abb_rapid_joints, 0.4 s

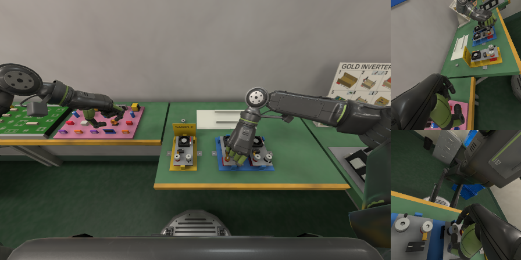R joints 89 46 -97 105 124 -88 -100, 339 -165 49, 0 1 -100, -91 41 0, 12, tips 17 28 107, 17 66 108, 6 43 74, -10 41 65, -22 40 58. L joints 81 79 -69 110 108 -68 -26, 421 303 148, 0 0 -100, -57 82 0, 15, tips 17 -26 106, 17 -68 108, 6 -44 74, -10 -40 66, -21 -39 60. Torso joints 336. Base. Head 0 50. Camera 99 1 496, 64 0 -77, 0 -100 0
T_ROB_R: MoveAbsJ [89.0,46.4,-97.2,105.5,124.1,-87.7,-100.0], vmax, fine, tool0;
T_ROB_R: g_MoveTo 12.0;
T_ROB_R: Set_thumb [17.5,27.9,106.8];
T_ROB_R: Set_index [17.3,66.2,107.5];
T_ROB_R: Set_middle [6.4,43.5,73.7];
T_ROB_R: Set_ring [-10.2,40.6,65.0];
T_ROB_R: Set_little [-21.8,39.8,58.1];
T_ROB_L: MoveAbsJ [81.1,79.4,-69.4,110.5,108.1,-67.9,-25.6], vmax, fine, tool0;
T_ROB_L: g_MoveTo 14.6;
T_ROB_L: Set_thumb [17.1,-26.1,106.2];
T_ROB_L: Set_index [17.3,-67.9,107.6];
T_ROB_L: Set_middle [6.4,-43.5,73.7];
T_ROB_L: Set_ring [-9.8,-40.4,66.3];
T_ROB_L: Set_little [-21.3,-39.2,59.7];
Set_torso [335.9];
Set_base [0.0,0.0,0.0];
Set_head [-0.1,50.0];

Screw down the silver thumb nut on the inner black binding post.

T_ROB_R: MoveAbsJ [95.8,31.5,-105.2,106.8,116.1,-104.4,-136.7], vmax, fine, tool0;
T_ROB_R: g_MoveTo 12.1;
T_ROB_R: Set_thumb [17.6,27.2,106.7];
T_ROB_R: Set_index [16.9,66.1,108.3];
T_ROB_R: Set_middle [6.4,43.7,73.4];
T_ROB_R: Set_ring [-10.2,40.6,66.5];
T_ROB_R: Set_little [-21.3,38.8,59.6];
T_ROB_L: MoveAbsJ [81.4,79.4,-69.2,110.5,108.3,-68.3,-25.5], vmax, fine, tool0;
T_ROB_L: g_MoveTo 15.1;
T_ROB_L: Set_thumb [17.0,-26.0,106.2];
T_ROB_L: Set_index [17.0,-68.2,108.1];
T_ROB_L: Set_middle [6.4,-43.6,73.6];
T_ROB_L: Set_ring [-9.8,-40.5,66.3];
T_ROB_L: Set_little [-20.8,-39.0,59.2];
Set_torso [332.9];
Set_base [0.0,-0.1,0.0];
